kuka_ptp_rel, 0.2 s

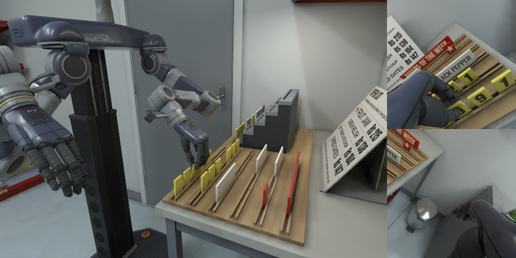R joints 105 45 -52 121 65 -101 -10, 320 -423 176, 0 0 -100, 100 0 0, 96, tips 15 -12 123, 21 106 124, 4 106 125, -13 107 122, -28 104 102. L joints 2 54 -84 100 13 -99 84, 421 -70 68, 7 0 -100, -100 1 -7, 3, tips 15 -37 125, 25 -56 126, 6 -56 126, -10 -40 66, -21 -39 59. Torso joints 616. Base. Camera 729 -638 378, -46 84 -29, 88 47 -3

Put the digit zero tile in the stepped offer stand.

L: GRIP(0.0)
L: SET_thumb({thumb_x 0.9, thumb_y -10.9, thumb_z -2.5})
L: SET_index({index_x -1.5, index_y -1.4, index_z -1.3})
L: SET_middle({middle_x 0.1, middle_y 0.8, middle_z -1.3})
L: SET_ring({ring_x 0.0, ring_y -0.9, ring_z -2.2})
L: SET_little({little_x -0.3, little_y 0.0, little_z -2.0})
